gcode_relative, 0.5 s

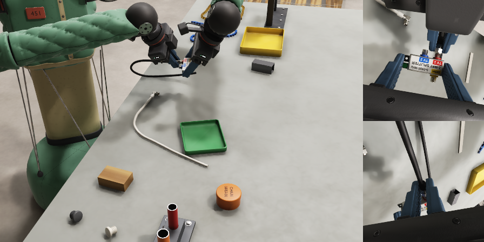R 616 349 97, -25 50 -83, -79 38 47, 10. L 655 378 100, -45 -34 -82, -86 43 29, 62. Camera 1733 27 700, -78 23 -58, 31 95 -3

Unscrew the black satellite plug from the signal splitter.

T1 G91 G1 X-1.3 Y0.2 Z0.1 A-21.2 B-37.2 C7.0 S0.0
T2 G91 G1 X0.6 Y-0.5 Z-0.2 A0.0 B0.0 C0.0 S52.6
